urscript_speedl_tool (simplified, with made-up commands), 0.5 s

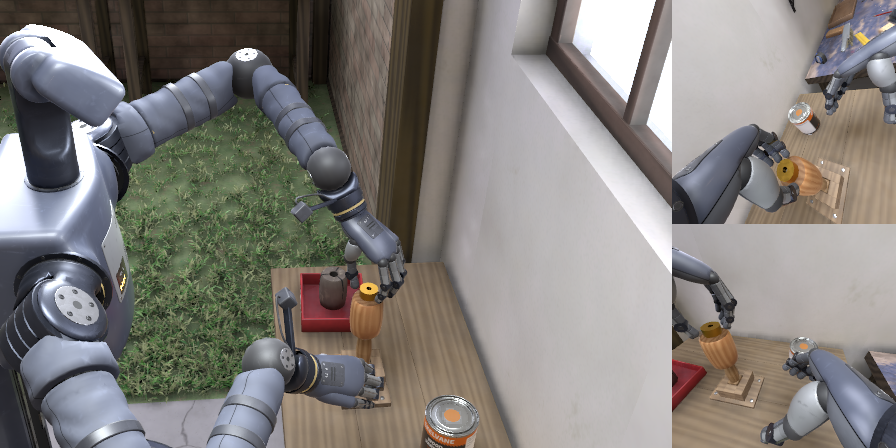R 47 949 918, 0 82 57, 100 0 0, 85, tips 15 -3 125, 21 96 125, 4 96 125, -12 97 122, -28 97 106. L 94 886 1072, -1 100 0, -82 0 57, 38, tips 15 -20 124, 21 -73 126, 4 -73 125, -12 -74 122, -27 -75 110. Base. Camera 1117, 2 57 82, 100 -4 0

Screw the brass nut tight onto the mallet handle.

right: speedl(in_tool([0.000, 0.000, 0.000, 0.00, 0.00, 0.00]), a=5)
right: rq_move(30)
right: set_thumb([0.000, 0.000, 0.000])
right: set_index([0.000, 0.000, 0.000])
right: set_middle([0.000, 0.000, 0.000])
right: set_ring([0.000, 0.000, 0.000])
right: set_little([0.000, 0.000, 0.000])
left: speedl(in_tool([-0.002, -0.003, 0.001, 0.00, 0.00, -1.82]), a=5)
left: rq_move(153)
left: set_thumb([0.000, 0.000, 0.000])
left: set_index([0.000, 0.000, 0.000])
left: set_middle([0.000, 0.000, 0.000])
left: set_ring([0.000, 0.000, 0.000])
left: set_little([0.000, 0.000, 0.000])
set_base([0.000, 0.000, 0.000])
